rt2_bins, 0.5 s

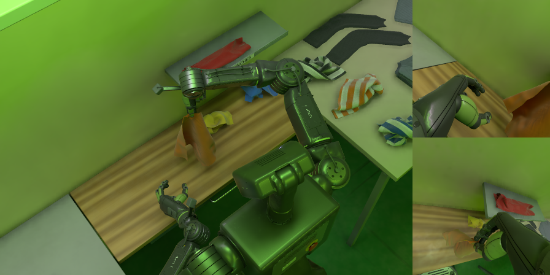R 503 -69 1139, -19 11 -98, 82 -53 -21, 0, tips 15 32 124, 23 47 124, 6 45 125, -10 43 56, -22 41 51. L 412 91 941, 66 -66 -37, -71 -71 0, 46, tips 15 -17 124, 23 -77 125, 7 -77 125, -10 -40 66, -22 -39 60. Base. Camera -325 439 2433, 46 -31 -83, -62 -79 -5

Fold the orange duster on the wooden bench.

0 128 128 128 128 128 128 255 128 128 128 128 128 128 128 128 128 128 128 128 128 128 128 131 92 127 127 127 157 135 128 128 128 128 128 128 128 128 128 128 128 128 128 128 128 128 128 128
